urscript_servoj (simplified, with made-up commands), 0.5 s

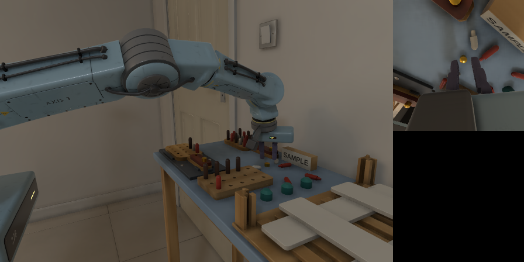R joints 18 75 50 48 -62 70 -50, 792 9 36, 18 18 -97, 72 -69 0, 22. Torso joints 500. Base. Camera 342 -554 278, 38 90 -23, 92 -40 -4
servoj([0.3205, 1.3092, 0.8707, 0.8427, -1.0888, 1.2304, -0.8779])
rq_move(176)
set_torso([0.500])
set_base([0.000, 0.000, 0.0000])

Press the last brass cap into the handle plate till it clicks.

servoj([0.3186, 1.3317, 0.8636, 0.8415, -1.0870, 1.2043, -0.8710])
